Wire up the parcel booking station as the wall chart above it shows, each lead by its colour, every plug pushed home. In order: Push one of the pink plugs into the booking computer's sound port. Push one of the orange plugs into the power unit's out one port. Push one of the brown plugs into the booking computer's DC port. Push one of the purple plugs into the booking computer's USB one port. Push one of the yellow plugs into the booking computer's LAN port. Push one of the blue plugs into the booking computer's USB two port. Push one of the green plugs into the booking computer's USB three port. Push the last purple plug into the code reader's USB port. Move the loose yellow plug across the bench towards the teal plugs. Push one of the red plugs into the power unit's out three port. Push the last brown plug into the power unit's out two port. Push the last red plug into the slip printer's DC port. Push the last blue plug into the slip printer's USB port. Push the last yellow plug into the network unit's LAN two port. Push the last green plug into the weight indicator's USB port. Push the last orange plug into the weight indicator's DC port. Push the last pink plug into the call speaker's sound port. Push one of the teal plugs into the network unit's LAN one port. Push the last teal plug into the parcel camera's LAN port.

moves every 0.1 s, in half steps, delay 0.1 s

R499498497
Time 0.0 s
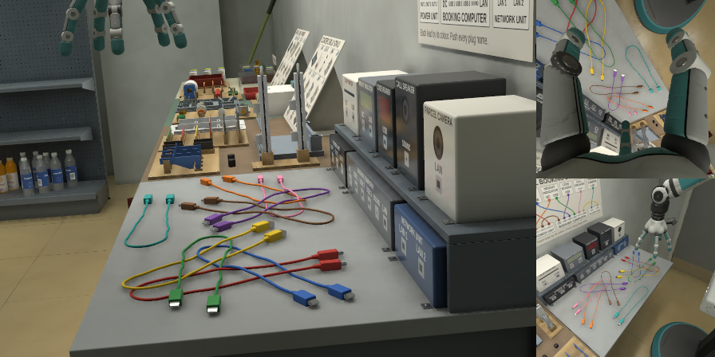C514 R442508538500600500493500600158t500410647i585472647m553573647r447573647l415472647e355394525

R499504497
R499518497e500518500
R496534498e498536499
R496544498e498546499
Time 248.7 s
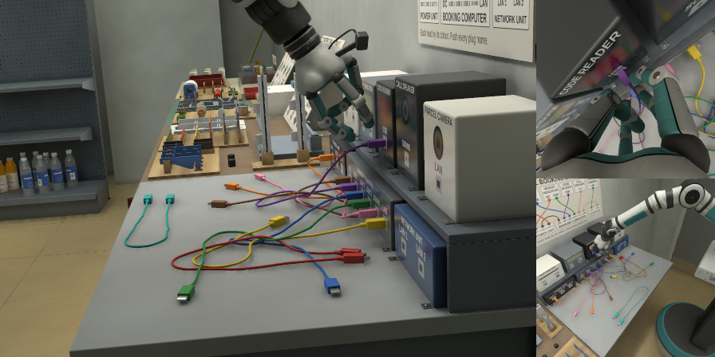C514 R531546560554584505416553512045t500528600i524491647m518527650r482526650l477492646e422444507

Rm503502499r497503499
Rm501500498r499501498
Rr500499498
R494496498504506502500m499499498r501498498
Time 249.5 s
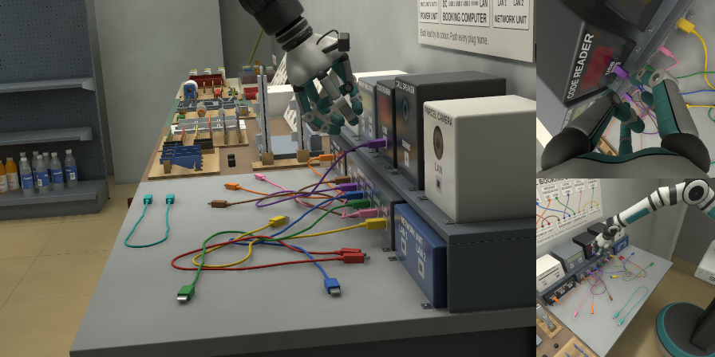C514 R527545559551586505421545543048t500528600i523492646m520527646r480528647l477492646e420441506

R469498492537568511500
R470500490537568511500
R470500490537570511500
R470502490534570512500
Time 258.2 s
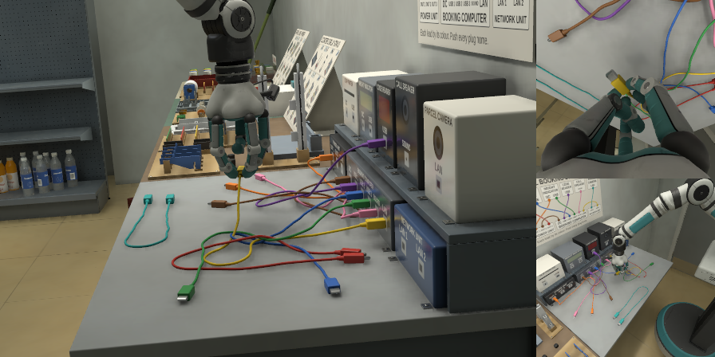C514 R478566562500600500498500400029t500528600i513496648m512516647r488517646l486496648e415440511

R448524516500464500500
R450526516502464501500
R453528515502464501500
R458534513500466500500
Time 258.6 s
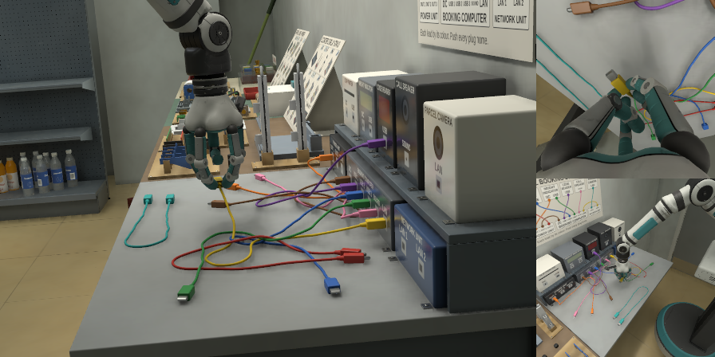C514 R468572565500600500525500403029t500528600i513496648m512516647r488517646l486496648e412440515

R468542509500466500500
R480546507500474500500
R491546501500488500500
R496538498
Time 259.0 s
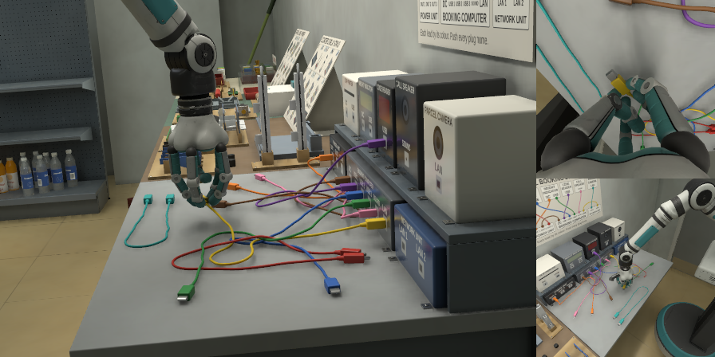C514 R462581568500600499545499411029t500528600i513496648m512516647r488517646l486496648e413445519

R499528497
R499516497
R497508497
hold
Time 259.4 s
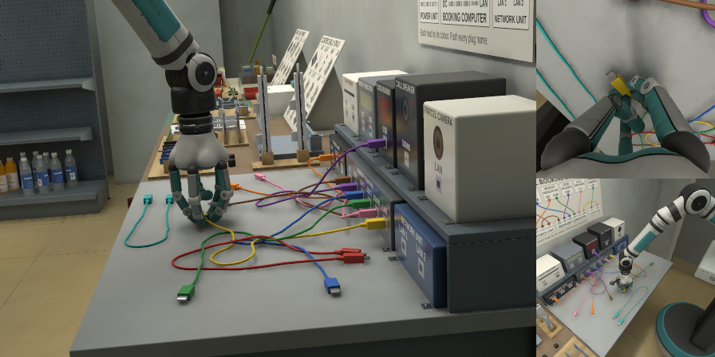C514 R462587567500600500545500411029t500528600i513496648m512516647r488517646l486496648e414448520

hold
hold
Ri506498500l494498500
hold
Rt500500499
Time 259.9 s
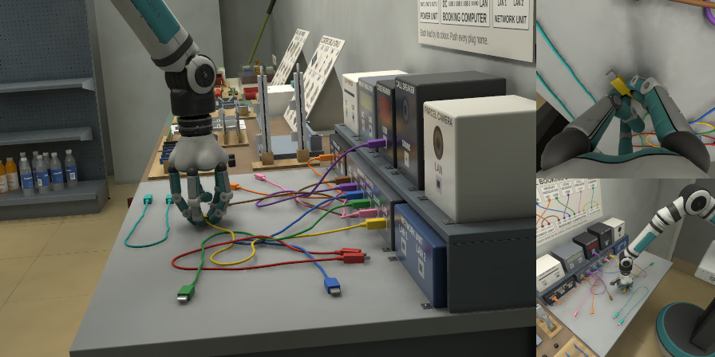C514 R462587567500600500545500411029t500528600i515495648m512516647r488517646l484495648e414448520

Ri506498500l494498500
Ri505499500
Ri504499499l497499499
Rt500500501
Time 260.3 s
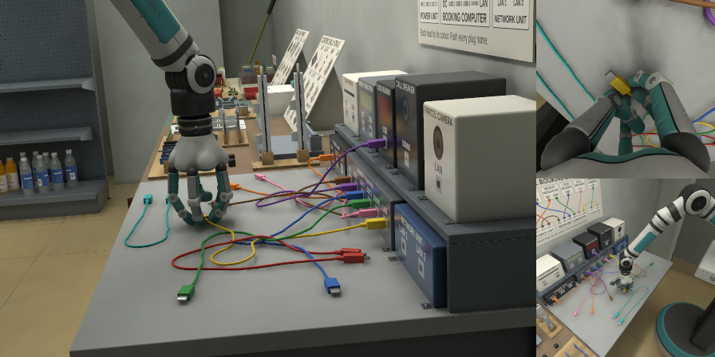C514 R462587567500600500545500411029t500528599i522493648m512516647r488517646l478493648e414448520

hold
hold
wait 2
R501472498
R502446494500496500500
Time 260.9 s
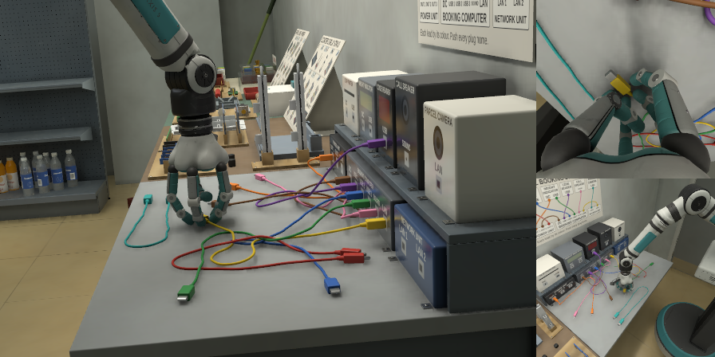C514 R462586567500600499545500411030t500528600i523493647m512516647r488517646l477493647e413447519

R508430486501482498500
R513432479501464498500
R519442475501444498500
R522454472501430498500
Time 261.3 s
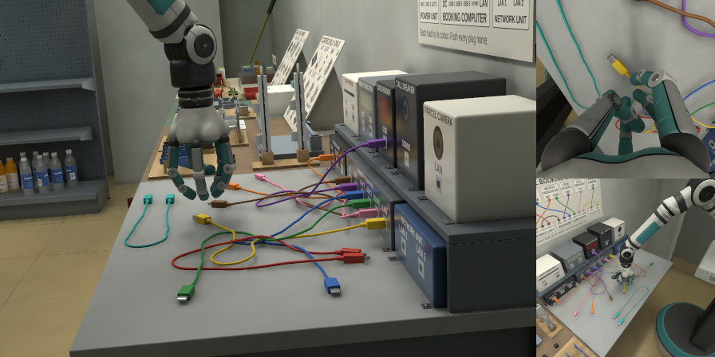C514 R465572564501600501566500425029t500528600i523492647m512516647r488517646l477493647e411438513

R525466465501424498500
R529472460498422499500
R530478458498422499500
R532480459499422497500
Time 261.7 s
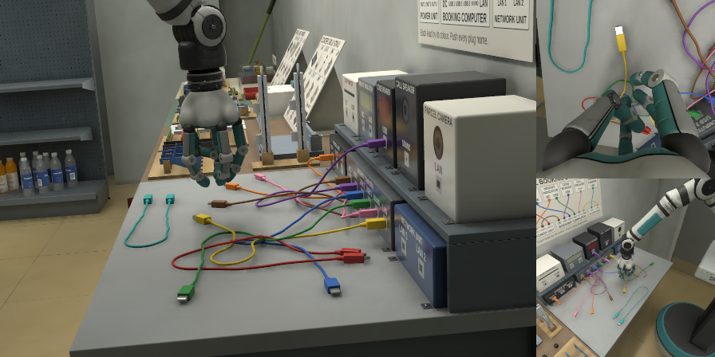C514 R471566556502600501596499472029t500528600i523492647m512516647r488517646l477493647e412434508

R533480457499422497500
R533480457499422497500
R533482457497422497500
R531482456497422497500
